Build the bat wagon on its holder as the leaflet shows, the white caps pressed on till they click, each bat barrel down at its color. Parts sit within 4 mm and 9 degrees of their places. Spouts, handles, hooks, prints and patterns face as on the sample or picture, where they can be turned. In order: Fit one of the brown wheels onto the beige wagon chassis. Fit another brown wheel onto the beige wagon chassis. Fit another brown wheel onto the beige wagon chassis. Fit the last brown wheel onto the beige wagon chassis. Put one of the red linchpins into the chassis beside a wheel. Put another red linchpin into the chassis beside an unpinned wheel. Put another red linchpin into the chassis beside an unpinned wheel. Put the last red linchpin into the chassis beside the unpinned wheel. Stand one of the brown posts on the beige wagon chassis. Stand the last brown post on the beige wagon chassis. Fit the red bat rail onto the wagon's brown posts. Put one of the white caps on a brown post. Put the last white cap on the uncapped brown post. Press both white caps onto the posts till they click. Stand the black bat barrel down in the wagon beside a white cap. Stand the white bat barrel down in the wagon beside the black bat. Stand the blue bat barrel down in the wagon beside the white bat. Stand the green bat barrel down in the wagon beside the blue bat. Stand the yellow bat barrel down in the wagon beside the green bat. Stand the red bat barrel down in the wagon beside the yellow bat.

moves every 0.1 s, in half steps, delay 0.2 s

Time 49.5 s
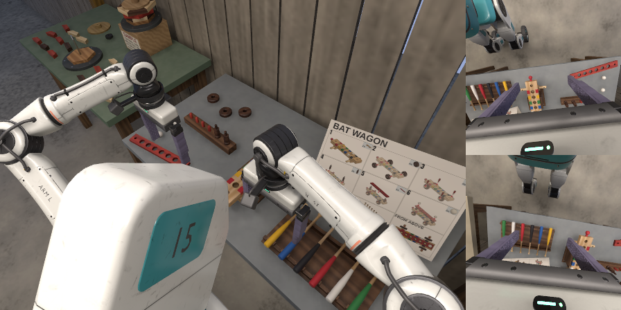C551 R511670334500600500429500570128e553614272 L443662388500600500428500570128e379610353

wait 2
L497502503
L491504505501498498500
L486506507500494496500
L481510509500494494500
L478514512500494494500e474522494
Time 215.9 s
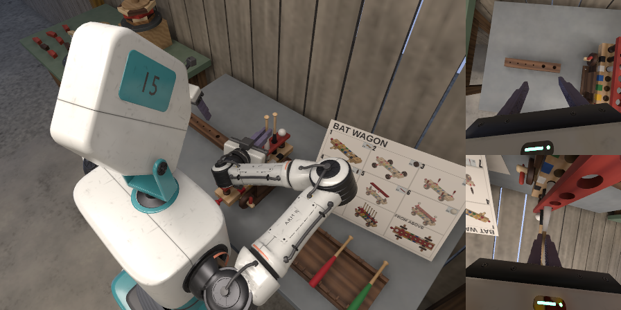C551 R514689428549525583414500551009e543642342 L453692457517594529586500449080e368644442

hold
hold
hold
R500500500500500500514
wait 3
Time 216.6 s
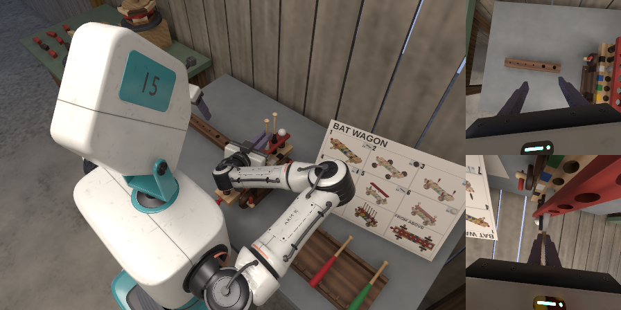C551 R514692428549525583414500551009e543644343 L453692457517594529586500449080e368644442

hold
hold
R498498495
R493496486
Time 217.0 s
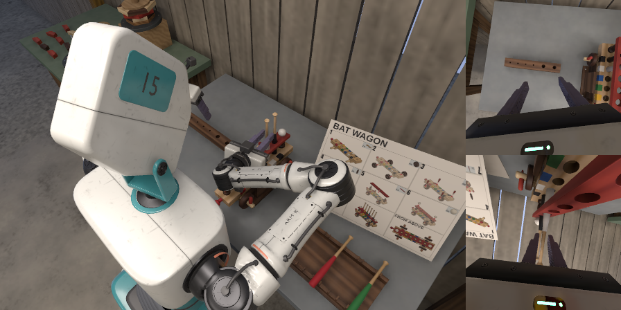C551 R514692428549525583414500551023e543645343 L453692457517594529586500449080e368644442

R491498475497502503507
R494504463491502507500
R503516456484502513500e521492476
R517528455478504517500e530492465
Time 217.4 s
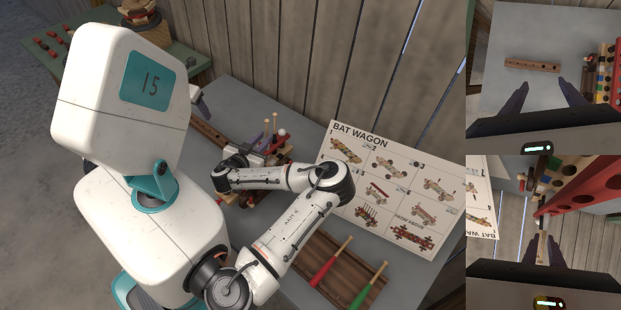C551 R513692425549527583414499551023e543644342 L453692457517594529586500449080e368644442

R526538454472504521500e534498456
R527540455471504523500e536498450
R527540455471506523500
R527540455471506523500
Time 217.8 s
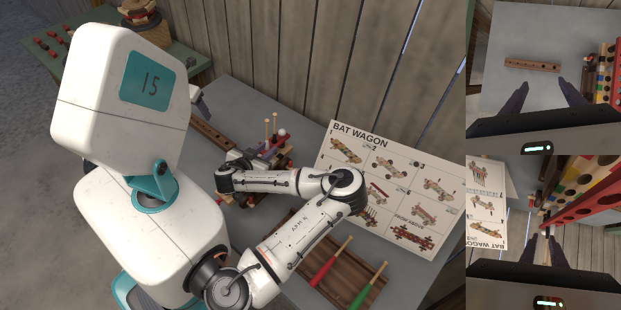C551 R516698415547545576416498554030e550643335 L453692457517594529586500449080e368644442

R527540455471504523500
R526540454472504521500
R526538454472506521500e521498455
R526538454471506523500
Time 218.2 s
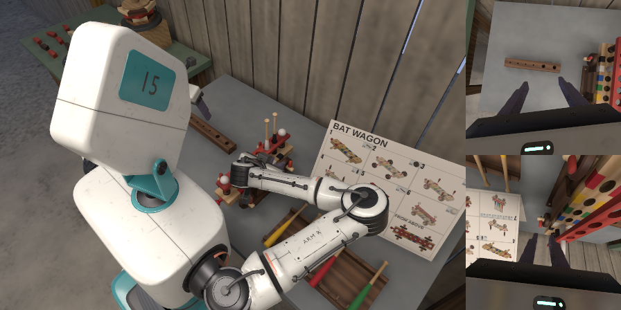C551 R522706406539568562418495557030e557644323 L453692457517594529586500449080e368644442

R526536452471504523500
R526536452471504523500
R525536452471504523500
R525536452471506523500
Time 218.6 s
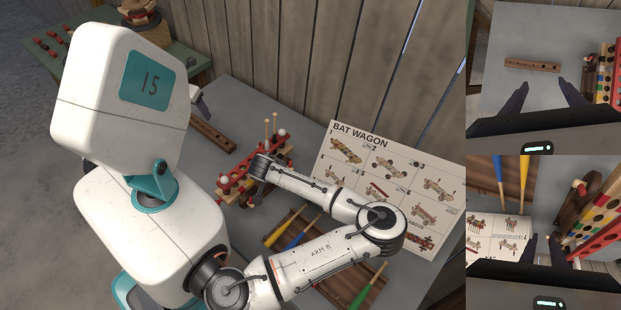C551 R528715395529585544421495561030e561645313 L453692457517594529586500449080e368644442

R525536452472506521500
R525534452472504521500
R523532451469504522500
R525532452469506522500e503508488
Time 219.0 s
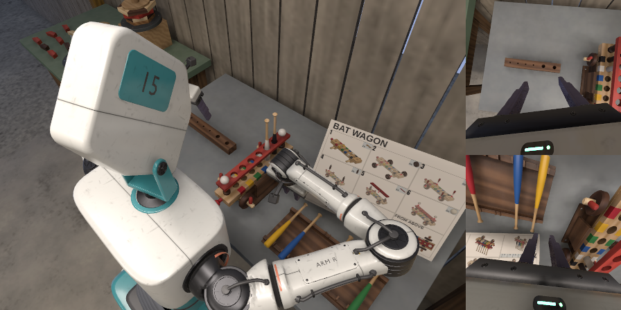C551 R533722385514596524425495565030e564648306 L453692457517594529586500449080e368644442

R524532454472504521500
R525530452472504521500
R521528455472504521500
R519526460475504518500
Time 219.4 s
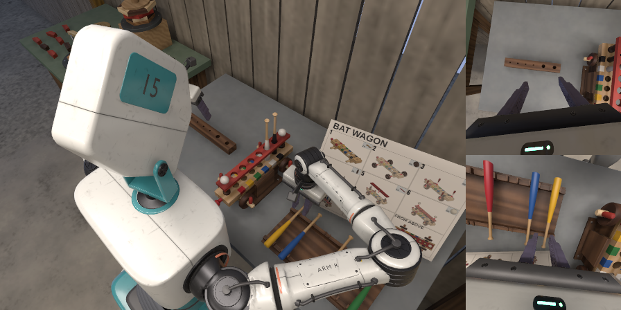C551 R538730374498600502427497569030e564651303 L453692457517594529586500449080e368645442

R515520469482504512500
R510512480488502508500
R505506489494502504500
R502502496497500501500
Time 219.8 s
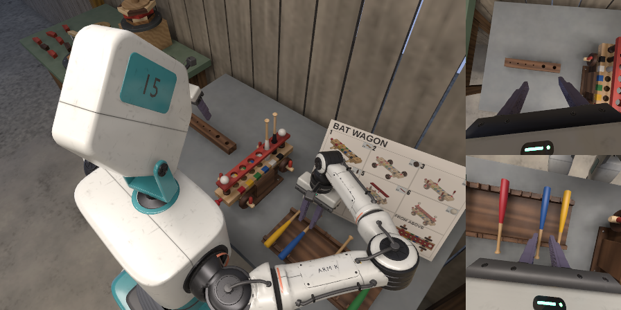C551 R542735366484598485430499571030e565655303 L453692458517594529586500449080e368644442

hold
hold
R502508501
R500516500
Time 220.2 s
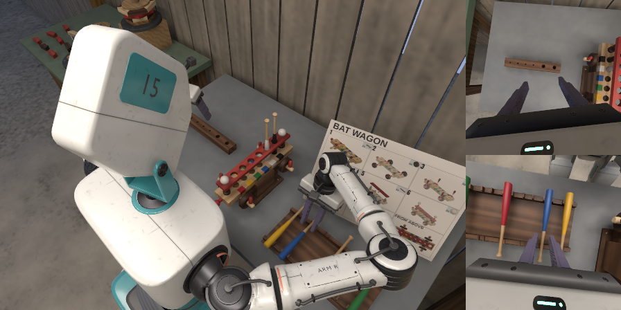C551 R543736364482597482430500571030e565656303 L453692457517594529586500449080e368644442

R500526500
R500532500
R500528500
R500518500
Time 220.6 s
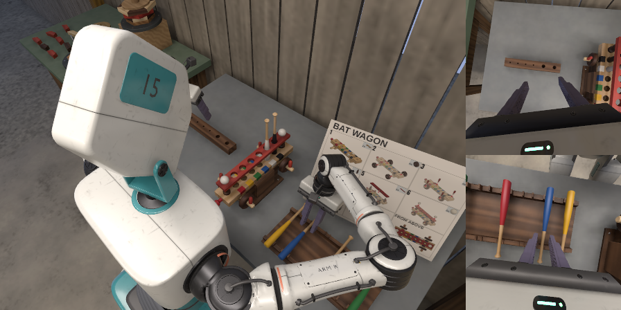C551 R543739364482597482430500571030e565658304 L453692457517594529586500449080e368644442

R500508500
hold
hold
R500500500502500501470
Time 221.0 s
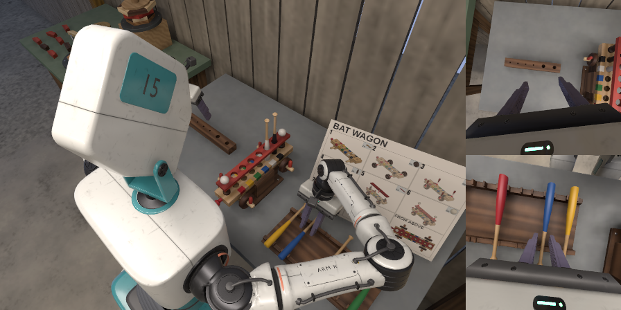C551 R543743364482597482430500571030e564660304 L453692457517594529586500449080e368644442

hold
R500500500500500500500
hold
hold
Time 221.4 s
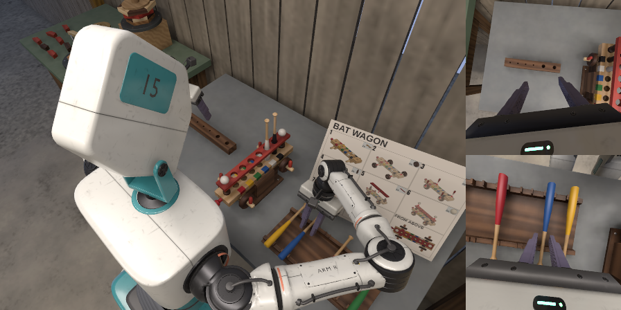C551 R543743364482597483430500571030e565660303 L453692457517594529586500449080e368644442

hold
hold
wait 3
R500488500
R499474502
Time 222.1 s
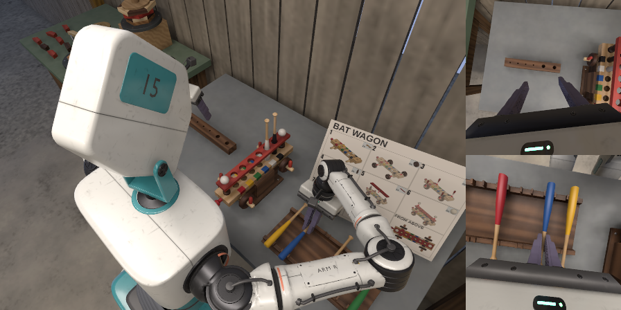C551 R543743364482597482430500571009e565660304 L453692457517594529586500449080e368644442

R494456508503500497500
R489442517509498493500
R481432531517498485500e499460497
R473428545523496481500e497454503
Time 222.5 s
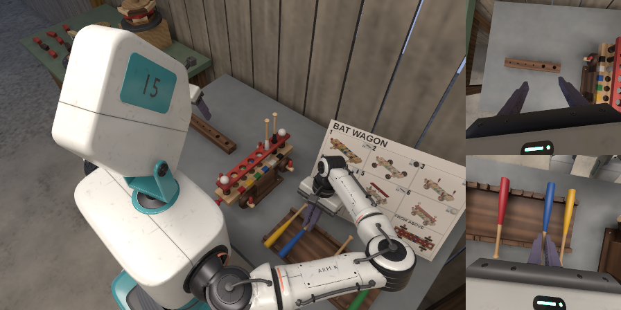C551 R542738365483597483430500571009e565657303 L453692457517594529586500449080e368644442

R468426551526496478500e494456508
R469424554528496479500e492454508
R469424554528494479500
R466422555528494479500
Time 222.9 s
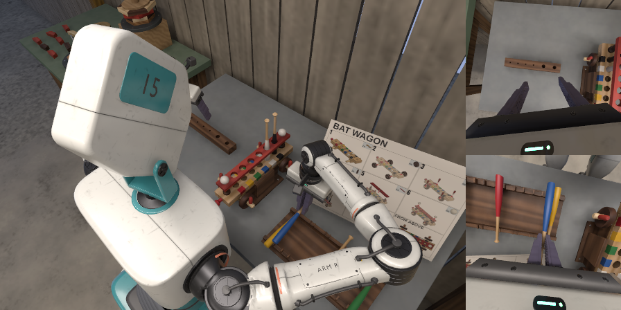C551 R537722374497600499428498569009e564648303 L453692457517594529586500449080e368644442

R466422555529496477500
R467422553529496477500
R467422553528494479500
R467420553530494480500
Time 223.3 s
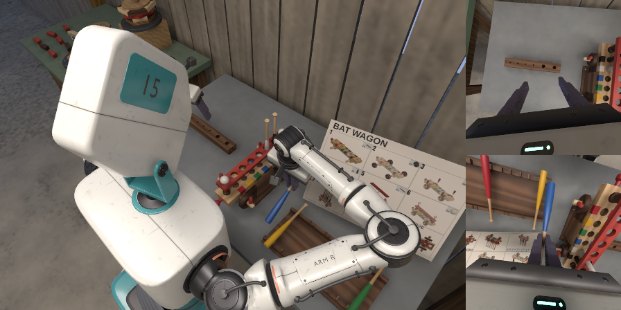C551 R530705386513597521425496566009e561638308 L453692457517594529586500449080e368645442

R467420553531496478500e471450529
R467422553529496477500e465448531
R468430551529494477500
R469438548529494477500
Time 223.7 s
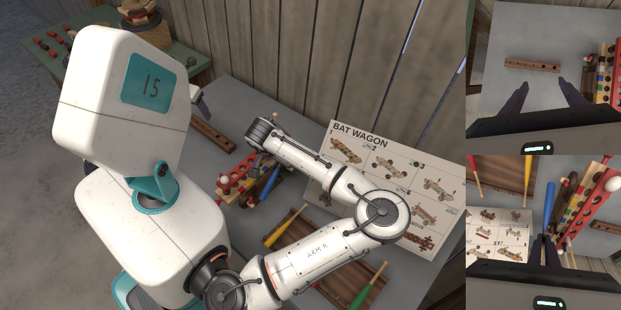C551 R523688397528586542422495562009e556628314 L453692457517594529586500449080e368644442

R471448544528494479500
R473460543528496479500
R477476540529496477500
R478486536529494477500
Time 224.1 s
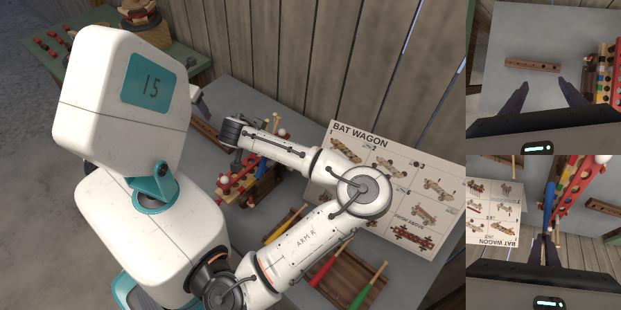C551 R516674408539570560418495558009e548621321 L453692457517594529586500449080e368644442

R481496531529494477500e471496538
R482504527529496477500e467500543
R483506525526496480500e469506543
R484504522522496483500e473510539
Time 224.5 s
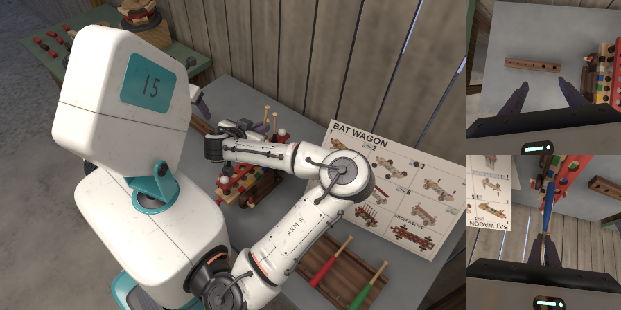C551 R511670416547547575416498554009e542619329 L453692457517594529586500449080e368644442

R488502514515498489500e479508528
R492502508509498493500e487506516
hold
R499500502
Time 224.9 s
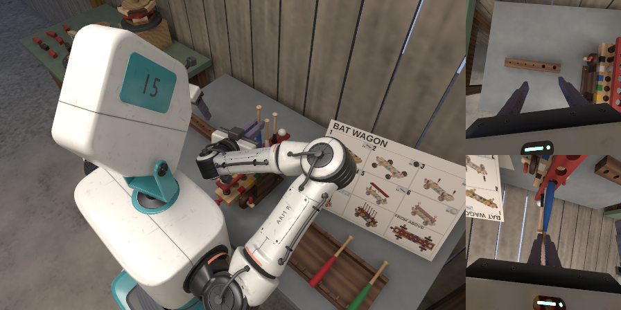C551 R508671421550528582414499552009e536620337 L453692457517594529586500449080e368644442

hold
R500500500
hold
R500504500
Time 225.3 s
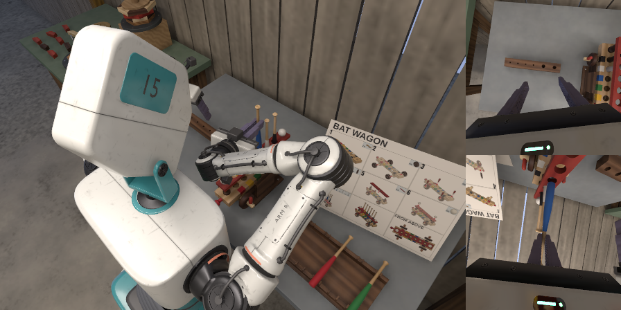C551 R507671421549526583414500551009e536621338 L453692457517594529586500449080e368644442

R500512500
R500526500501500498500
R500540500
R500548500e493524523
R500554500e490526524
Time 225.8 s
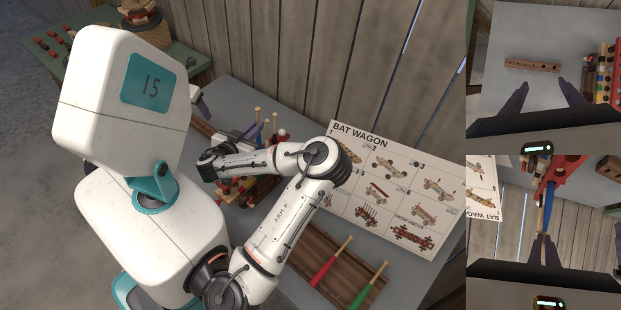C551 R507674421550526583414500551009e535622340 L453692457517594529586500449080e368644442

R500554500e493530523
R500552500e493532521
R500542500e493524517
R498530499
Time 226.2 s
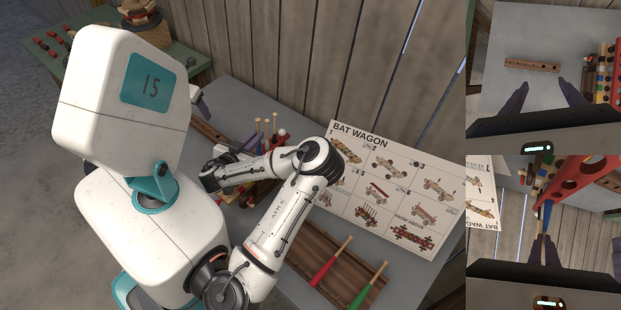C551 R507685421550525583414500551009e534628345 L453692457517594529586500449080e368644442

R498514499
R500504500
hold
hold
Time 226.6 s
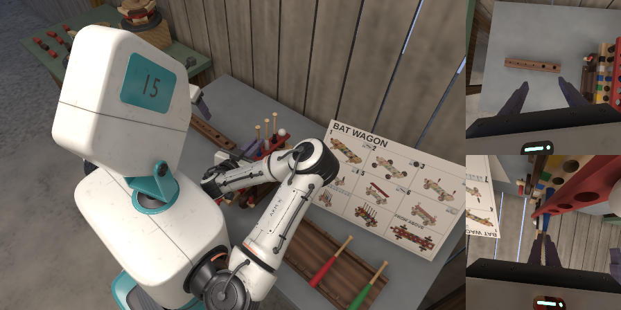C551 R507692421550525583414500551009e533632347 L453692457517594529586500449080e368645442

R500500500500500500514
hold
hold
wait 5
R498498495
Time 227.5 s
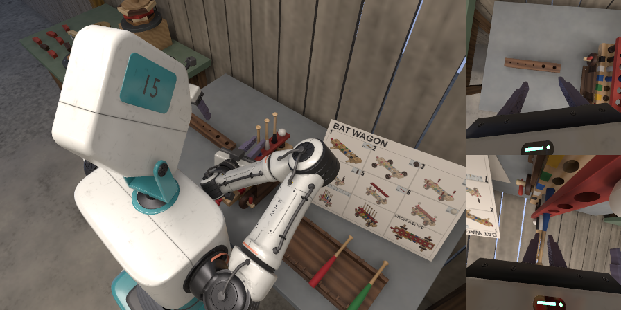C551 R507692421550525583414500551023e533632347 L453692457517594529586500449080e368644442

R493496486
R490494476498504499507
R492496468494508500500
R506506459486510503500
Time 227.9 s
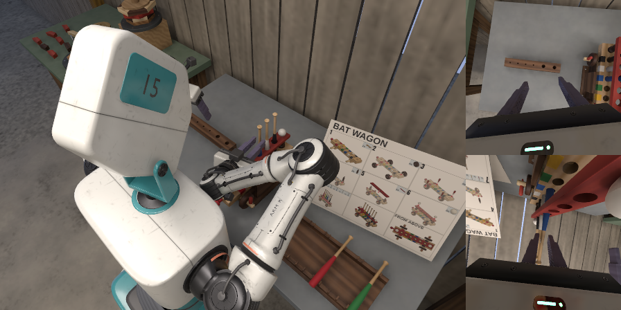C551 R507692420550525583414500551023e533632347 L453692457517594529586500449080e368644442

R534520449478510510500e535490467
R556534439473508517500e560488440
R566540430472506521500e575492419
R570542425472506521500e580496403
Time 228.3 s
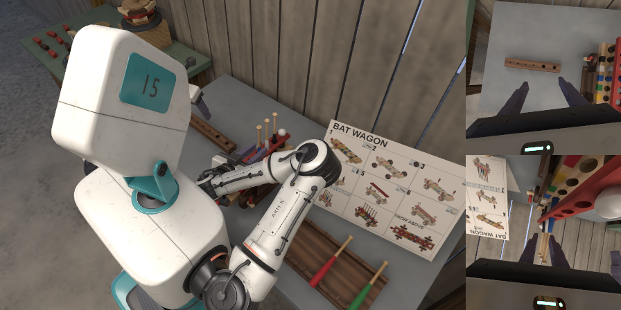C551 R509693411554535577418503557030e536632345 L453692458517594529586500449080e368644442

R571542423471506523500e572500389
R569542423471506523500e566502378
R567540424471506523500e552504375
R567540424471506523500e540508374
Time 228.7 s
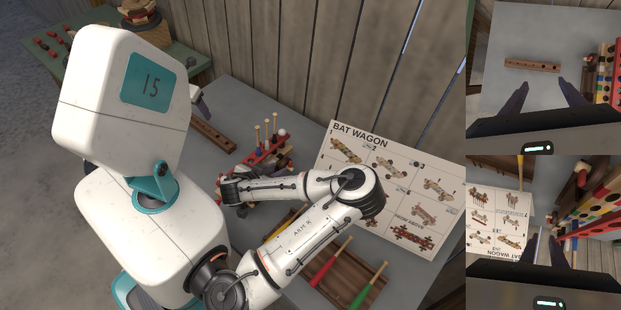C551 R524702395549559564420502560030e552630324 L453692457517594529586500449080e368644442

R567540422471506523500e528514375
R567538422471506523500e517518381
R567538424471506523500e507520395
R567538424471506523500e502522408
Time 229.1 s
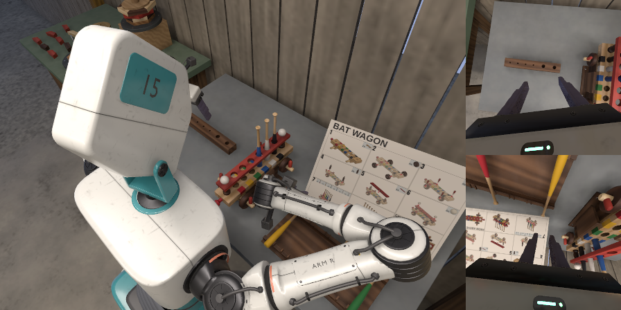C551 R538711378540578548422502562030e561633296 L453692457517594529586500449080e368645442

R565536421471506523500e497526425
R566536419471506523500e494524437
R565536421471506523500e493520454
R565534421470506520500e498528464
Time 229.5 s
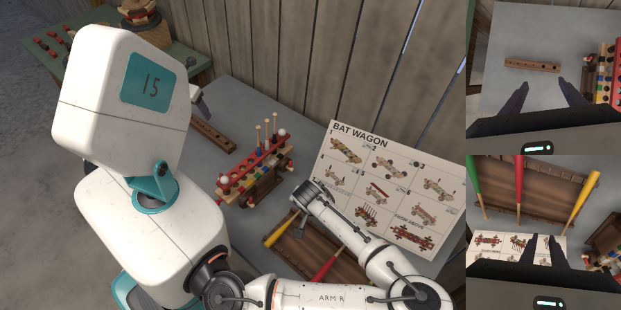C551 R553719361526592528424501565030e562638274 L453692457517594529586500449080e368644442

R565534421470504520500e500532478
R565536421471504523500
R565534421471506523500
R563532422472506521500
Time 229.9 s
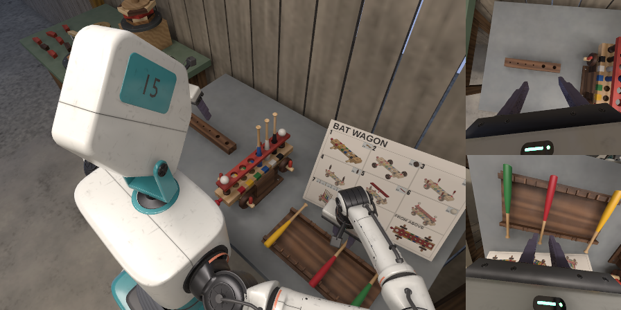C551 R567727344510599507427503568030e561644266 L453692457517594529586500449080e368645442

R562528424472504521500
R551522441479504519500
R529514467490504518500e506516516
R512506488497502512500e503512508
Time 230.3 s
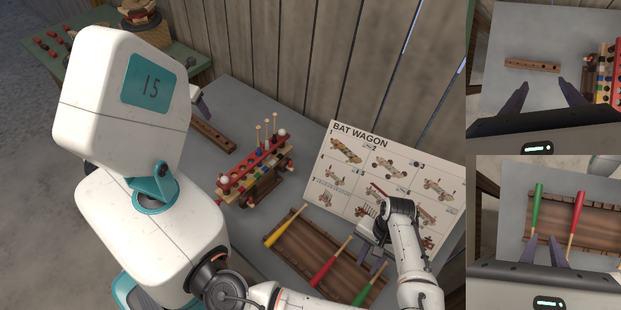C551 R581734326491599486429504570030e562648268 L453692457517594529586500449080e368645442

hold
R500500500
hold
hold
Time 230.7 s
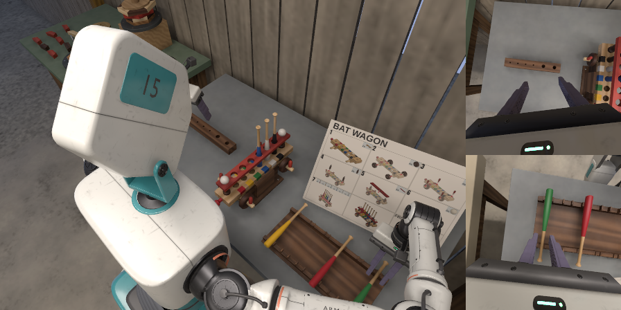C551 R584736322481597482430500571030e563650270 L453692457517594529586500449080e368645442

R500506500
R500516500
R501526498
R501532498
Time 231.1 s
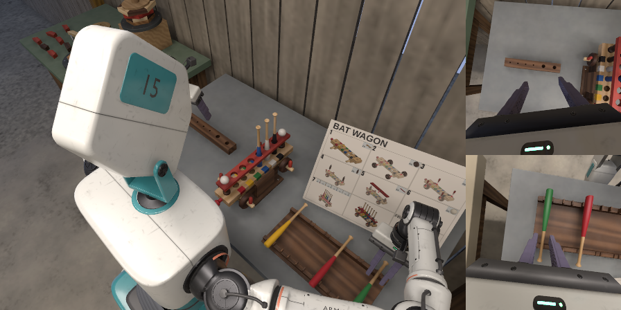C551 R584736322482597482430500571030e563650270 L453692457517594529586500449080e368645442

R500526500
R500518500
hold
hold
